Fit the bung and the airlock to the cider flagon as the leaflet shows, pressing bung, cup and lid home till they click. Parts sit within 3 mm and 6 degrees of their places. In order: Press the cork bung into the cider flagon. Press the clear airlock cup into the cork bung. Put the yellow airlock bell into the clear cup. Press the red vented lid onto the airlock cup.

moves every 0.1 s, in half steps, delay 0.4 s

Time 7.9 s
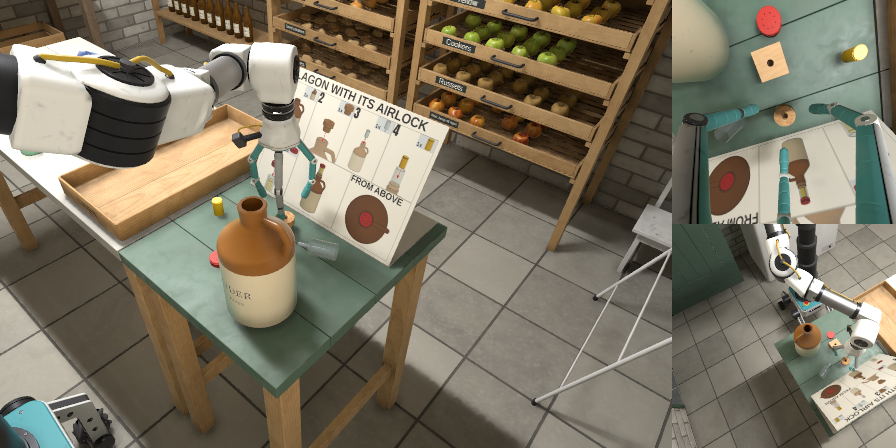C541 R475659448500600500498500600083t500452699i542524700m458524700e439563366

Rt500501500i498498499m502498499
R496502498t500510497i486492496m514492496
Rt500523492i471483489m529483489
Rt500535487i457476480m543476480
Rt500537485i455474476m545474476
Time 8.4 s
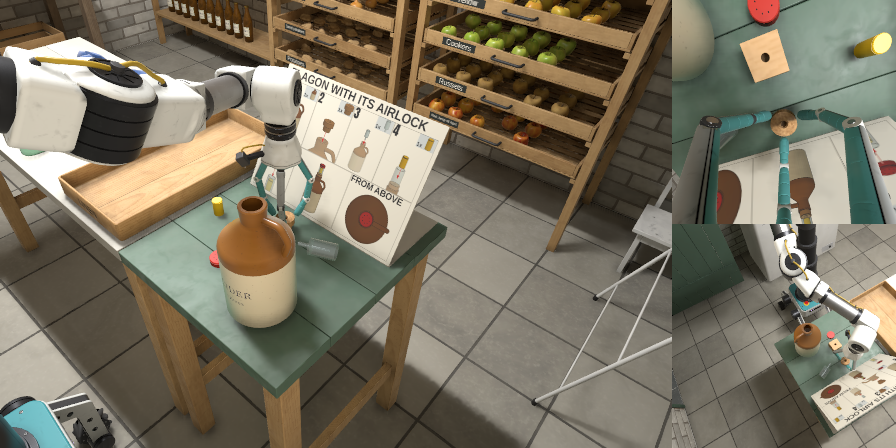C541 R475668448500600500498500600046t500471699i526515700m474515700e433566371

Rt500535486
hold
Rt500534487i455473476m545473476
hold
R498484498
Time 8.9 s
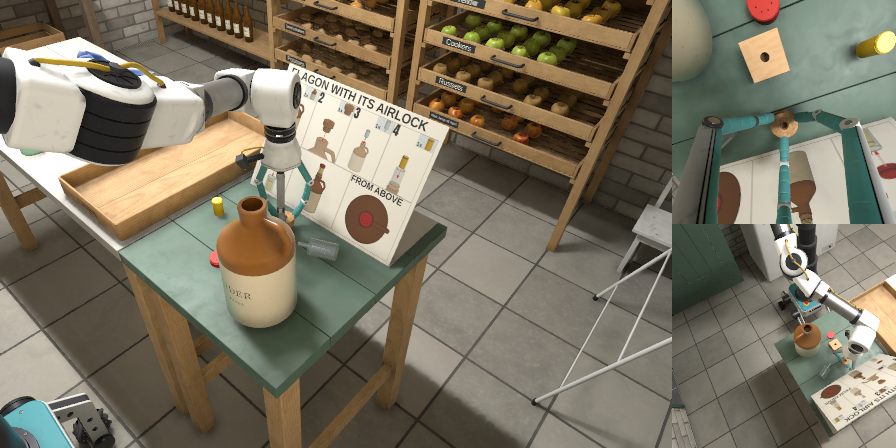C541 R475670448500600500498500600034t500477697i520512698m480512698e432567371

R498462498e521482488
R498430498
R495400494
R495378488
R494362484502500500500
R494358477
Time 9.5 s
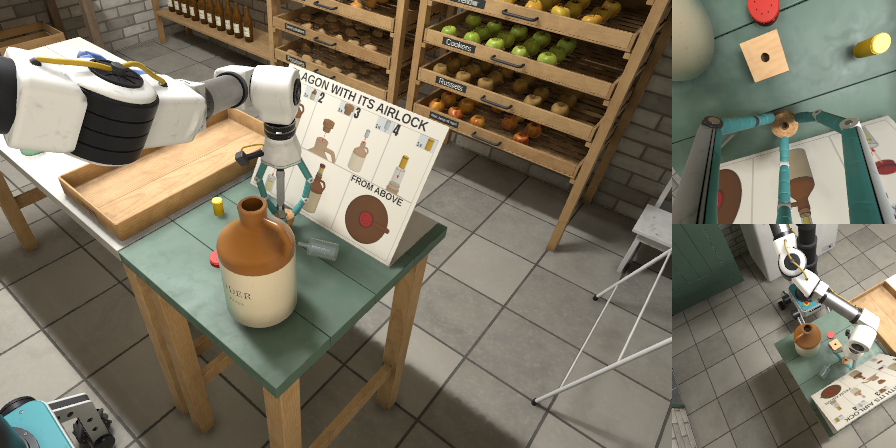C541 R475667449500600500498500600034t500478697i520512698m480512698e433566370

R493358469e552448440
R492362457e550444437
R490366445e545450431
R487372431500500502500e542456421
R486380419e539458412
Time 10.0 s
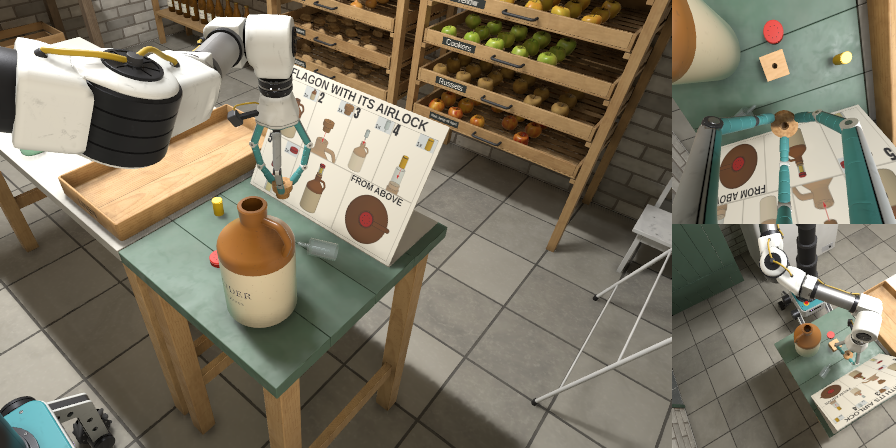C541 R475643446501600501498499600034t500478697i520512698m480512698e444558359

R484392405
R485406393
R484422383500500502500
R481438373
R481454371
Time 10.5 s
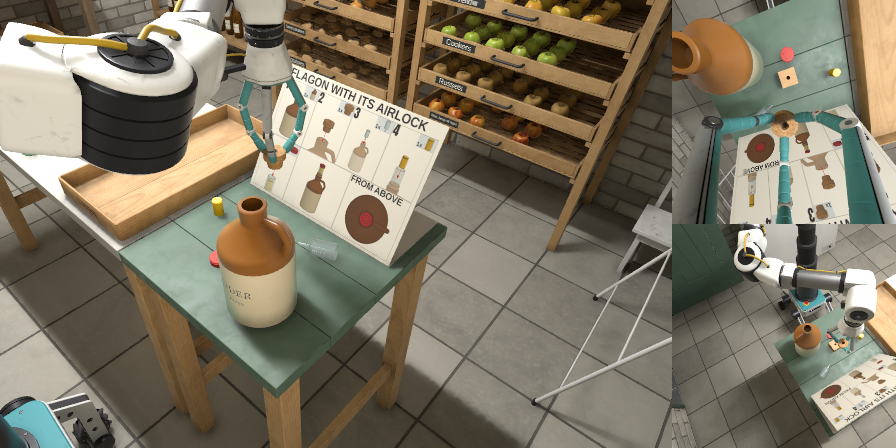C541 R473619436501600502498498600034t500478697i520512698m480512698e454549343

R479468372500500500500t500533488m546473476
R483480389
R485488413
R488492445
R493496471
